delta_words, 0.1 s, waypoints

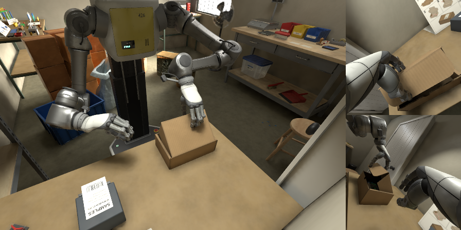R -160 463 444, 68 73 -6, 72 -69 -13, 27, tips 15 29 134, 25 72 136, 7 73 135, -12 73 132. L 85 470 557, 3 100 -5, -45 6 89, 72, tips 11 -4 135, 25 -92 135, 7 -94 135, -11 -91 131. Base. Camera 618, 2 63 78, 100 -3 0

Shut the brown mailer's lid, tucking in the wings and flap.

R left 11 down 2 near 9 cw 5 tipleft 1 close 4t500506498i500497499m500500500r500499500 L down 5 tipnear 2 tipright 1 close 5t499497500i500503500m500501500r500502500 B500500500
